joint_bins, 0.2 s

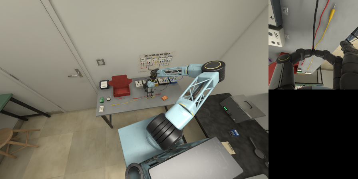R joints 71 76 60 111 115 -51 18, 580 -181 112, -5 31 -95, -100 -8 3, 4, tips 0 -14 159, 30 96 176, 0 13 161, -30 96 176. Torso joints 684. Camera 9 178 1027, 56 -20 -80, -34 -94 0

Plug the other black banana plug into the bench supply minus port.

122 105 126 143 106 142 166 0 128 128 128 128 128 128 128 128 128 128 127 129 128
